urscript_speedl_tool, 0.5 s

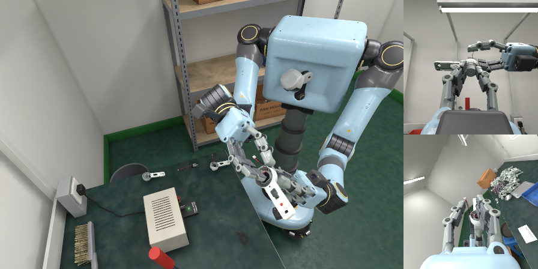R 80 348 260, 30 -5 -95, -63 74 -24, 24. L 106 395 267, -72 -66 -19, -30 5 95, 19. Camera 942, -5 70 71, 100 8 0

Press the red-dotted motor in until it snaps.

speedl(in_tool([-0.013, 0.001, 0.000, 0.00, 0.01, -0.01]), a=5) # right
rq_move(197) # right
speedl(in_tool([0.000, 0.001, 0.012, 0.00, 0.00, 0.00]), a=5) # left
rq_move(230) # left
